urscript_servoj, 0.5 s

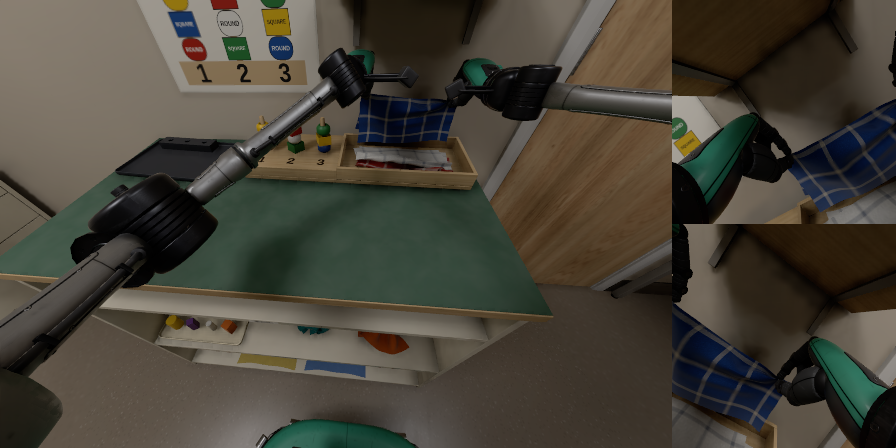R joints 122 41 -113 77 -158 26 -89, 812 -207 159, 66 10 -75, 75 2 66, 0, tips 13 40 123, 17 53 124, 6 45 63, -10 43 56, -22 42 51. L joints 90 9 -57 64 8 -48 55, 816 -3 175, 65 -12 -75, -75 5 -66, 0, tips 16 -40 123, 18 -54 124, 7 -45 63, -10 -43 56, -22 -42 51. Torso joints 140. Base. Head 6 31. Camera 204 9 355, 68 8 -73, 9 -100 -3
servoj([2.1247, 0.7207, -1.9803, 1.3477, -2.7620, 0.4585, -1.5457]) # right
rq_move(255) # right
set_thumb([0.013, 0.040, 0.123]) # right
set_index([0.017, 0.053, 0.124]) # right
set_middle([0.006, 0.045, 0.063]) # right
set_ring([-0.010, 0.043, 0.056]) # right
set_little([-0.022, 0.042, 0.051]) # right
servoj([1.5640, 0.1658, -0.9933, 1.1154, 0.1354, -0.8368, 0.9527]) # left
rq_move(255) # left
set_thumb([0.016, -0.040, 0.123]) # left
set_index([0.018, -0.054, 0.124]) # left
set_middle([0.007, -0.045, 0.063]) # left
set_ring([-0.010, -0.043, 0.056]) # left
set_little([-0.022, -0.042, 0.051]) # left
set_torso([0.140])
set_base([0.000, 0.000, 0.0000])
set_head([0.0987, 0.5493])

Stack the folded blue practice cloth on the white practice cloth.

servoj([2.1510, 0.6967, -2.0242, 1.3208, -2.6608, 0.4392, -1.5940]) # right
set_thumb([0.018, 0.062, 0.114]) # right
set_index([0.021, 0.033, 0.114]) # right
set_ring([-0.010, 0.042, 0.056]) # right
set_little([-0.021, 0.041, 0.052]) # right
servoj([1.5704, 0.1564, -0.9909, 1.0932, 0.1804, -0.8517, 0.9225]) # left
set_thumb([0.018, -0.061, 0.114]) # left
set_index([0.020, -0.034, 0.115]) # left
